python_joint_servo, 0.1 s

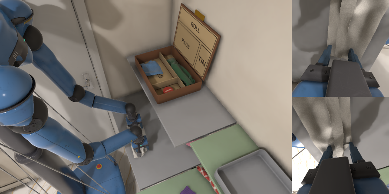R joints -20 4 66 -3 -63 -61, 435 -96 19, 12 0 -99, 98 -13 12, 55. L joints -22 9 59 -3 -62 -74, 454 71 19, 12 0 -99, -98 13 -12, 56. Torso joints 840. Base. Camera 303 -669 1196, 20 63 -75, 93 -36 -5
right.servo_j([-0.351, 0.073, 1.144, -0.048, -1.104, -1.073])
right.gripper.move(0.055)
left.servo_j([-0.392, 0.162, 1.031, -0.047, -1.083, -1.287])
left.gripper.move(0.056)
torso.move(0.840)
base.move(0.000, 0.000, 0.000)

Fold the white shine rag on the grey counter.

right.servo_j([-0.348, 0.080, 1.137, -0.048, -1.103, -1.075])
left.servo_j([-0.392, 0.168, 1.022, -0.048, -1.080, -1.283])
